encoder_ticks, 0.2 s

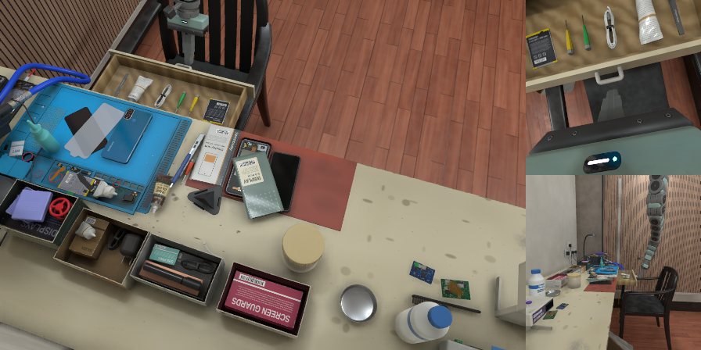R joints 121 2 25 4 92 -20 -107, -286 -39 20, 0 -34 -94, -100 0 0, 0. Torso joints 488. Camera 206 -809 966, -14 43 -89, 95 31 0
3429,2073,2338,2099,3098,1822,827,0,488

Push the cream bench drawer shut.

3421,2070,2337,2102,3097,1824,845,0,488
